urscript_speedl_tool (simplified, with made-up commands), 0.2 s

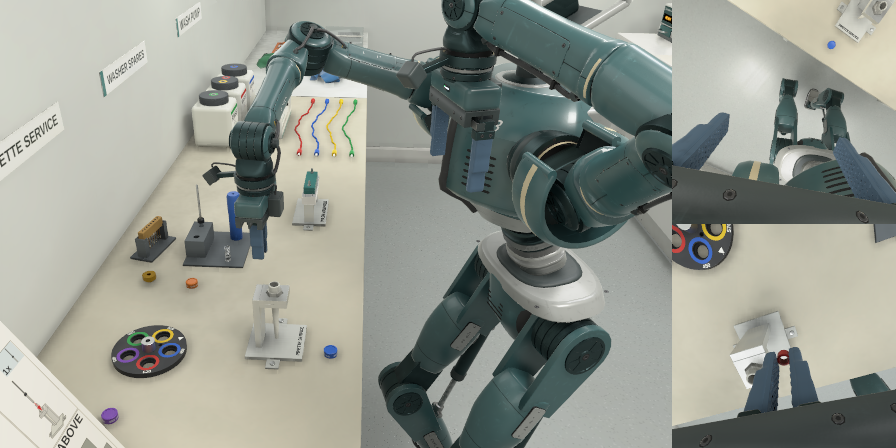R -131 579 926, 0 100 0, 14 0 99, 13. L 166 331 753, 0 100 0, -25 0 97, 110. Base. Camera 752, 1 49 87, 100 -1 0

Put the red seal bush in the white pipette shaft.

right: speedl(in_tool([-0.116, -0.149, 0.002, 0.00, 0.00, 0.00]), a=5)
right: rq_move(231)
left: speedl(in_tool([0.000, 0.000, 0.000, 0.00, 0.00, 0.00]), a=5)
left: rq_move(0)
set_base([0.000, 0.000, 0.00])
